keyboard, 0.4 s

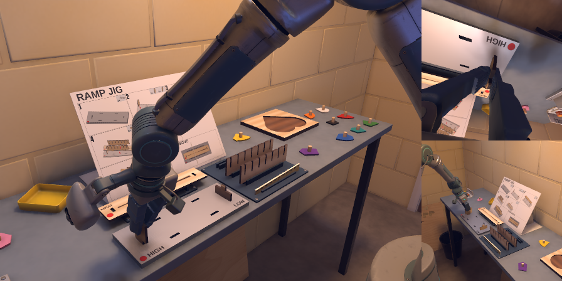R -146 453 554, -24 94 25, -73 0 -68, 5. Camera 505, 1 42 91, 100 -1 0

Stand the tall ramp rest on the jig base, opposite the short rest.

> f10 s1 x5
